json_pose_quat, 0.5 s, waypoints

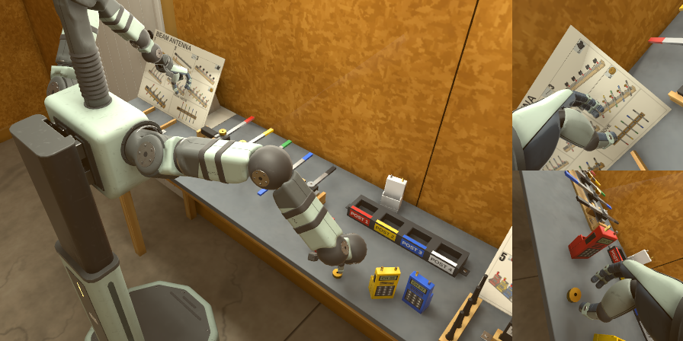R 315 -598 62, 1 0 -100, 86 50 1, 36, tips 12 15 104, 20 64 106, 5 63 105, -8 34 55. L 515 278 166, -1 0 -100, -100 -1 1, 37, tips 13 -14 104, 20 -64 106, 5 -64 105, -9 -34 56. Base. Camera -380 -960 1031, 55 53 -65, 68 -73 -2
{"right": {"position": [0.315, -0.598, 0.062], "rotation": [0.003, 0.499, 0.867, 0.003], "gripper": 0.036, "thumb": [0.012, 0.015, 0.104], "index": [0.020, 0.064, 0.106], "middle": [0.005, 0.063, 0.105], "ring": [-0.008, 0.034, 0.055]}, "left": {"position": [0.515, 0.278, 0.166], "rotation": [0.002, 0.709, -0.705, -0.005], "gripper": 0.037, "thumb": [0.013, -0.014, 0.104], "index": [0.020, -0.064, 0.106], "middle": [0.005, -0.064, 0.105], "ring": [-0.009, -0.034, 0.056]}, "base": [0.000, 0.000, 0.000]}

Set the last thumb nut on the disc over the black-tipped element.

{"right": {"position": [0.316, -0.592, 0.018], "rotation": [0.005, 0.495, 0.869, -0.003], "index": [0.020, 0.062, 0.105]}, "left": {"rotation": [0.003, 0.709, -0.705, -0.004], "gripper": 0.036, "thumb": [0.013, -0.015, 0.105], "middle": [0.005, -0.064, 0.106]}}
